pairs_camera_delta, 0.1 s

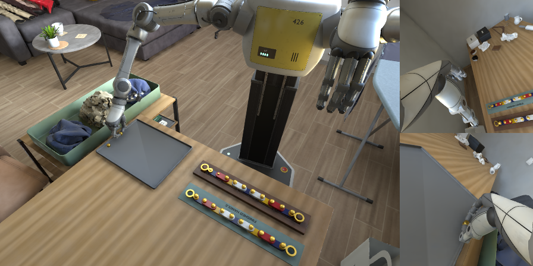R -383 3 1196, 0 71 71, -40 65 -65, 2, tips 18 39 122, 18 67 123, 7 48 68, -11 45 61. L 253 -93 488, 1 71 71, 37 -66 65, 104, tips 9 10 133, 25 -112 135, 6 -113 135, -11 -113 131. Base. Camera 863, -1 -71 -71

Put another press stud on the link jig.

R: position x=+6 y=-11 z=-15 rotation rx=+0.0 ry=+0.0 rz=-0.1 grip=-2 thumb thumb_x=+0 thumb_y=+6 thumb_z=-2 index index_x=+1 index_y=-6 index_z=-2 middle middle_x=+0 middle_y=+0 middle_z=+0 ring ring_x=+0 ring_y=+0 ring_z=-1 | L: position x=+0 y=+0 z=+0 rotation rx=+0.0 ry=-0.1 rz=+0.1 | base forward=+0 left=+0 turn_left=+0.0
